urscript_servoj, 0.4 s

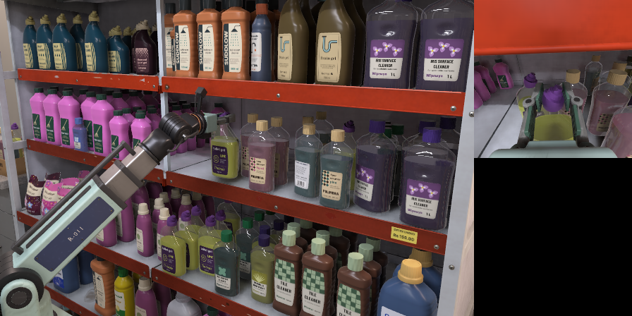R joints 26 129 49 49 37 -45 -28, 670 -189 1306, 100 -1 0, -1 -100 0, 33. Torso joints 467. Base. Camera -413 -1030 1530, 78 57 -25, 59 -81 0
servoj([0.4454, 2.2467, 0.049, 0.049, 0.6451, -0.7858, -0.4918])
rq_move(166)
set_torso([0.467])
set_base([0.000, 0.000, 0.0000])

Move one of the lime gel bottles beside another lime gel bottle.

servoj([0.2991, 2.2420, 0.050, 0.050, 0.4525, -0.7220, -0.3529])
rq_move(255)
set_base([0.000, 0.000, -0.0001])
